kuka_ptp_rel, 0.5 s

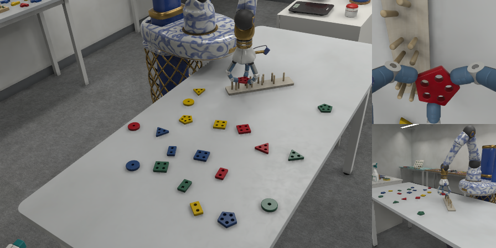R joints -26 41 -43 133 63 30 -7, 383 -73 63, 0 -1 -100, 47 -88 1, 44, tips 0 -30 136, 26 14 133, -26 14 133. Torso joints 538. Base. Camera 1299 -1120 833, -64 51 -57, 66 75 -7

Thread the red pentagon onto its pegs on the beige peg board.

PTP_REL {A1 1.82, A2 -3.65, A3 2.53, A4 7.79, A5 5.76, A6 -5.07, A7 -4.09}
GRIP(29.0)
